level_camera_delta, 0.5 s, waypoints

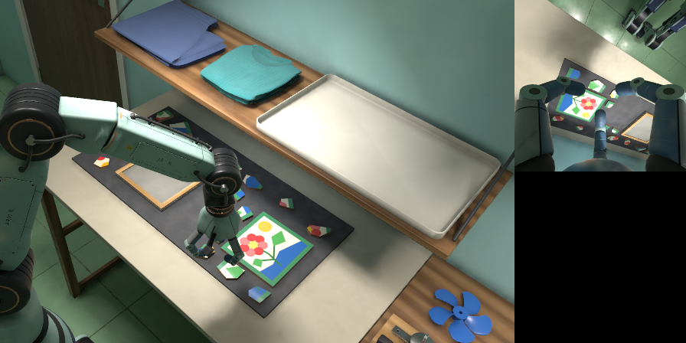R -21 949 726, -1 100 0, -74 -1 67, 48, tips 0 -32 133, 28 16 133, -28 16 133. Base. Camera 1178, 5 69 72, 100 -7 0

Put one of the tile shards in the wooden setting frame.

R501623501500500500501t500500501i500500500m500500500 B500500500
